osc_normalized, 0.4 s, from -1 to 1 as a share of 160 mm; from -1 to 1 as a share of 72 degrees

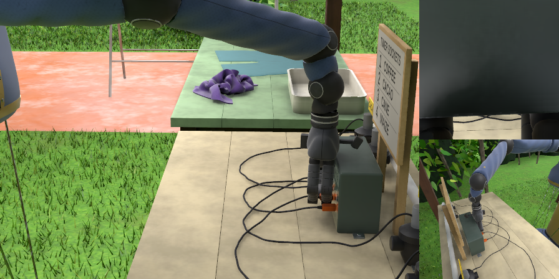R 924 135 39, -1 2 -100, 6 -100 -2, 5, tips 0 -15 158, 15 13 161, -15 11 160. Camera 1083 -1346 664, -26 91 -31, 96 27 -1

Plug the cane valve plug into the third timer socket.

[0.008, -0.003, 0.023, 0.000, 0.000, 0.000, 0.81, 0.000, -0.108, 0.056, 0.000, 0.121, 0.048, 0.000, 0.119, 0.042]
